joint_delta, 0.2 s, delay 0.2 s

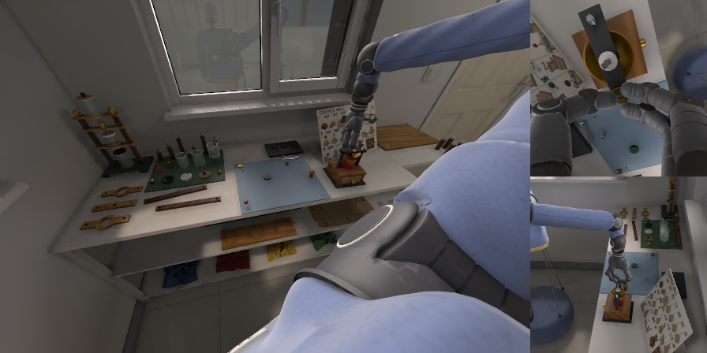R joints 21 121 -37 111 -68 22 -27, 414 -795 184, 0 0 -100, -59 80 0, 4, tips 0 -14 158, 15 12 159, -15 13 159. Torso joints 585. Base. Camera 115 -63 629, 57 -48 -66, -65 -76 0

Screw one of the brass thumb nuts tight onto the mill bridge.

R518483507496465491768504t500499501i500503502m500500502 B500500500
